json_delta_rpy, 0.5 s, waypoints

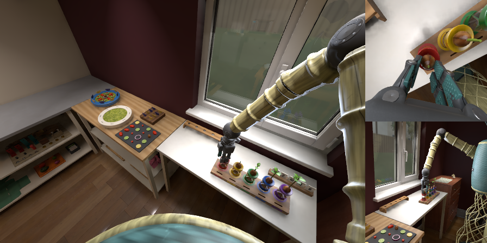R 669 -109 936, 0 -1 -100, -94 -34 0, 32. Base. Camera 132 19 1668, 73 17 -67, 23 -97 0

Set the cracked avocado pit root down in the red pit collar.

{"arm": {"position": {"x": -1.3, "y": -1.8, "z": -9.5}, "grip": 0.24}}
